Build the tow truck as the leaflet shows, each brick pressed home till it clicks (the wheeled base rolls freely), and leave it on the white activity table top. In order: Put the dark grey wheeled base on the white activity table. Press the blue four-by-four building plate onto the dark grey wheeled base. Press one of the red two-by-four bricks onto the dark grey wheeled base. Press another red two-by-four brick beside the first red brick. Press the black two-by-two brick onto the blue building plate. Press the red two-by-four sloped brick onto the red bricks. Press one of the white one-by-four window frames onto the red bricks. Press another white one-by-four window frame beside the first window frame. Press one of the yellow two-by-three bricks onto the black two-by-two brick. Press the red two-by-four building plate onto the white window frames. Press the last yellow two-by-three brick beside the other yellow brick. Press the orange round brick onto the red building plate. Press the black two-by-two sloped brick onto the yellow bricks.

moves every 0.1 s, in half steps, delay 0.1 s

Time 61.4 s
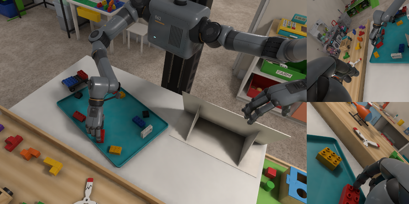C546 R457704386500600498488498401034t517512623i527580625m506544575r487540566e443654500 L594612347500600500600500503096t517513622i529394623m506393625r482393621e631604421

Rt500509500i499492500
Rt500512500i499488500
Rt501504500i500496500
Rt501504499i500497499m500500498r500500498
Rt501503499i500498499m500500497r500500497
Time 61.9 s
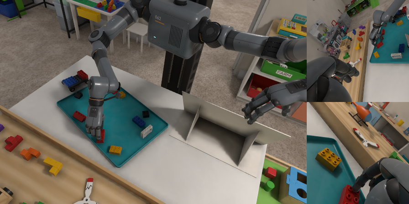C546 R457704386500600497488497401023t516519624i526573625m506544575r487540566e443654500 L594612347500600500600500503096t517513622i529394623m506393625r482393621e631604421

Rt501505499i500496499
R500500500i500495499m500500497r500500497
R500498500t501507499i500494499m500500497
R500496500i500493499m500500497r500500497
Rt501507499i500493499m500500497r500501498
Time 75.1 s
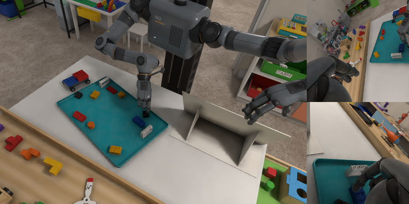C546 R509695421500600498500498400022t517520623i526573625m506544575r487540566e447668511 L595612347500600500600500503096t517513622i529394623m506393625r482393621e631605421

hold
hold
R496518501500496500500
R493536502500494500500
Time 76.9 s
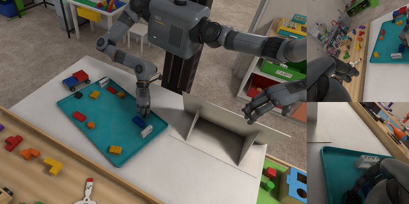C546 R509706422500600498503498400016t517523623i525568625m506544575r487540566e447671515 L594612347500600500600500503096t517513622i529394623m506393625r482393621e631605421

Rt503526492i498476491m500500497
Rt504526492i498475490m500500497r500500497
Rt506525492m500500497r500500497
Rm500500497
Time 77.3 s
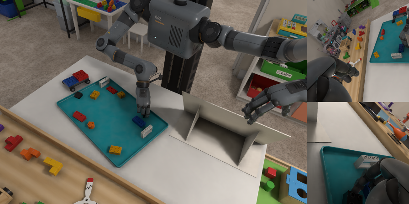C546 R509706422500600498503498400013t514526623i525566624m506544571r487540563e447671515 L594612347500600500600500503096t517513622i529394623m506393625r482393621e631605421

R500492500m500500497r500500497
R500480500
R500462500t507525492m500500497r500501497
R500450500
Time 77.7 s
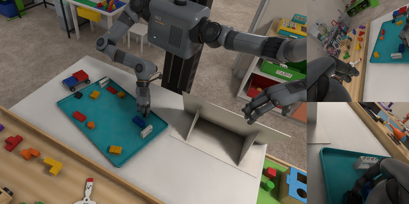C546 R509704422500600498503498400013t514526623i525566624m506544568r487540560e447671514 L594612347500600500600500503096t517513622i529394623m506393625r482393621e631605421

R499454502i498475490m500500497r500501498
R500464500e493486489
R500480500e494488492
Rt507526492m500501499r500502499
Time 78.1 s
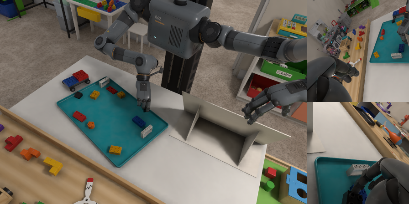C546 R508695422500600498503498400013t514526623i525566624m506544565r487541557e446668512 L594612347500600500600500503096t517513622i529394623m506393625r482393621e631604421

hold
hold
R483498507500498500500
R463496518500496500500
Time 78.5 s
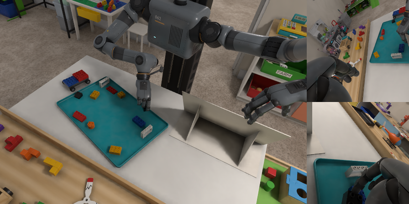C546 R508694422500600498503498400013t515526623i525566624m506545564r486543556e446667511 L594612347500600500600500503096t517513622i529394623m506393625r482393621e631604421

R439494529500492500500
R420494536500490500500
R410492541500488500500
R407492543500488500500
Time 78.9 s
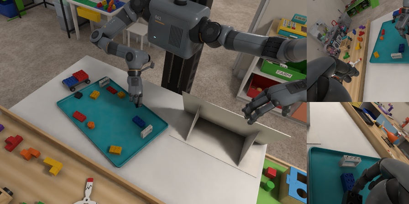C546 R496693427500600498508498400013t515526623i525566624m506545564r486543556e438664523 L594612347500600500600500503096t517513622i529394623m506393625r482393621e631604421

R407492545500488500500e456446587
R407492545501488498500
R407490543503488499500
R405490542502488501500t508526491
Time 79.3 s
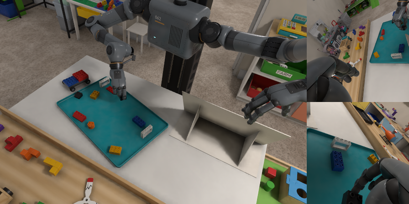C546 R476692437501600498518498402013t515526623i525566624m506545564r486543556e429653542 L594612347500600500600500503096t517513622i529394623m506393625r482393621e631605421

R405492542500488500500
R407492543500488500500
R407492543502488501500
R405492542502488501500
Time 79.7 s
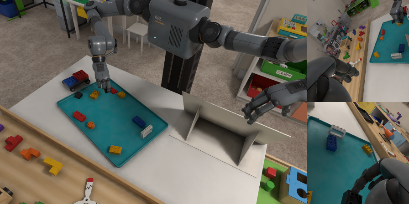C546 R455690447501600498527498404014t517525623i525566624m506545564r486543556e426638558 L594612347500600500600500503096t517513622i529394623m506393625r482393621e631605421

R405492542502488501500
R407494543500488500500
R407496545500488500500
R407498545502488501500
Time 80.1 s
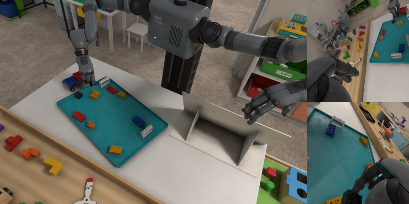C546 R434688456501600499536498407014t518525623i525566624m506545564r486543556e427626567 L594612347500600500600500503096t517513622i529394623m506393625r482393621e631605421

R407502543502486501500
R407506543502486501500t504526492
R417514539503488499500
R429524535502492501500e497512491
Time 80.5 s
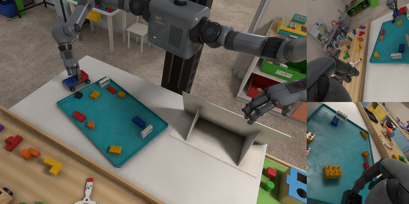C546 R413688466501600499545498411014t517525623i525566624m506545564r486543556e428625569 L594612347500600500600500503096t517513622i529394623m506393625r482393621e631605421

R456530520502494501500
R481532507
R496520501
R500506500
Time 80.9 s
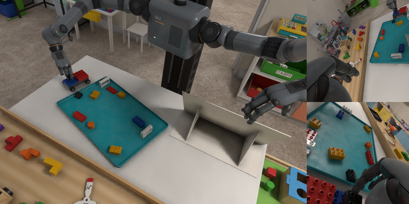C546 R403695471502600500549499413014t516525623i525566624m506545564r486543556e427628567 L594612347500600500600500503096t517513622i529394623m506393625r482393621e631605421

hold
hold
R500502500499498502500
R501504498499494502500
R501506496500492500500
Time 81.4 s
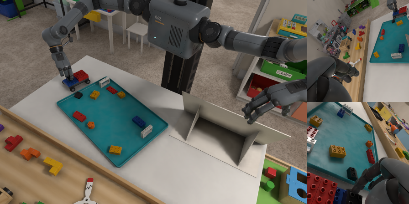C546 R403696470501600500549499413014t516525623i525566624m506545564r486543556e427629567 L594612347500600500600500503096t517513622i529394623m506393625r482393621e631605421

R499508496500494500500
R499508497500496500500
hold
R499504502
